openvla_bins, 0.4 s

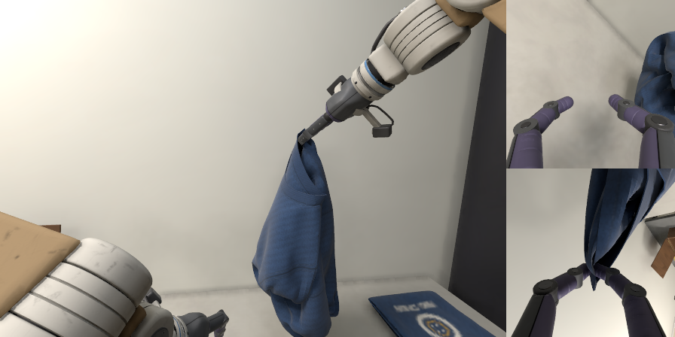R 115 -68 455, -42 42 81, -67 46 -58, 0, tips 0 -7 147, 0 9 148. L -85 313 365, 14 66 74, 70 -59 40, 45, tips 0 31 146, 0 -30 147. Base. Head -6 9. Camera 633, 0 -99 -16

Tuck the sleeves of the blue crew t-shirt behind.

132 146 137 90 141 160 0 128 128 128 128 128 128 141 106 130 158 157 151 91 128 128 128 128 128 128 128 128 128 128 128
